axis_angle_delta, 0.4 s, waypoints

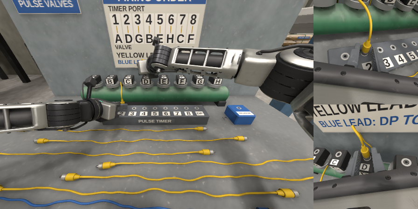R 664 49 173, 85 31 -43, 35 -94 0, 26. L 523 150 72, 83 -38 -42, -41 -91 0, 26. Base. Head 0 32. Camera 130 0 326, 84 0 -54, 0 -100 0

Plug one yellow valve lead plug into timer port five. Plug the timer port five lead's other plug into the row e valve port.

right position: -0.7 -0.3 0.4; rotation: 0.48 0.81 -0.35 0.2; gripper: 3.1
left position: -0.7 0.3 0.4; rotation: -0.15 -0.97 0.20 0.2; gripper: 3.1
base: 0.0 0.0 0.0
